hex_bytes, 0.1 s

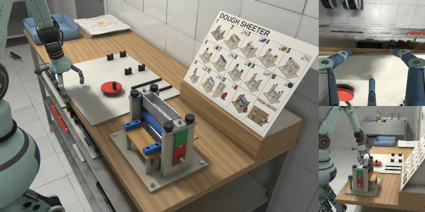R -378 634 1073, 12 99 8, -7 -7 99, 107, tips 0 -62 147, 53 31 147, -53 31 146. Base. Camera 660, 1 56 83, 100 -2 0

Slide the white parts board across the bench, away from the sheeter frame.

7E080F8138008008003DE800800800800800800800800800800800800
